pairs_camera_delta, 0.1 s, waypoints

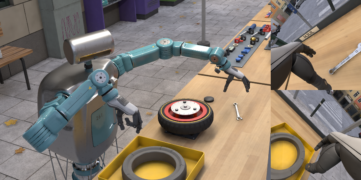R -20 145 1413, 8 90 44, 88 14 -45, 32, tips 16 15 124, 15 79 126, 6 44 74. L 539 -1 2019, 8 89 44, -99 1 15, 96, tips 15 12 123, 21 -105 124, 4 -106 126. Base. Camera 1020, -8 -90 -44

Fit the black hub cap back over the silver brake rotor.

R: position x=+0 y=+0 z=+0 grip=-1 thumb thumb_x=+0 thumb_y=+0 thumb_z=+0 middle middle_x=+0 middle_y=+0 middle_z=-2 | L: position x=-63 y=-3 z=+41 rotation rx=-2.7 ry=-30.9 rz=-15.0 grip=-22 thumb thumb_x=+0 thumb_y=-15 thumb_z=+2 index index_x=+0 index_y=+14 index_z=+2 middle middle_x=+0 middle_y=+14 middle_z=+0 | base forward=+0 left=+0 turn_left=+0.0
